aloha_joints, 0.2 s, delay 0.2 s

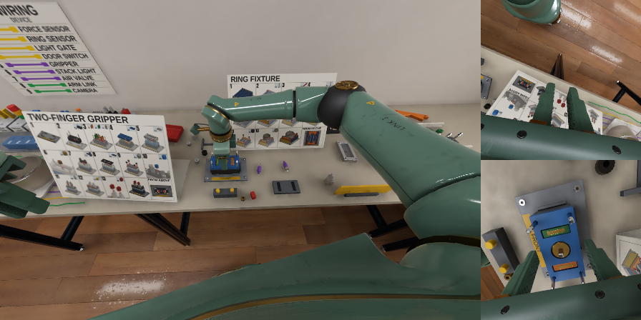R joints 87 15 -100 80 -124 92 -38, 498 -52 73, 0 0 -100, 98 -21 0, 65. L joints 126 74 -99 137 152 -121 104, 306 294 294, 0 0 -100, 1 100 0, 19. Torso joints 371. Base. Camera 127 -18 549, 59 -15 -80, -25 -97 0
[2.193, 1.297, -1.727, 2.385, 2.653, -2.117, 1.821, 0.17, 1.520, 0.268, -1.743, 1.404, -2.159, 1.600, -0.671, 0.60, 0.371, 0.000, 0.000, 0.000]

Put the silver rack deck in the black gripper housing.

[2.193, 1.297, -1.727, 2.385, 2.653, -2.117, 1.822, 0.17, 1.552, 0.275, -1.737, 1.424, -2.144, 1.628, -0.676, 0.60, 0.371, 0.000, 0.000, 0.000]
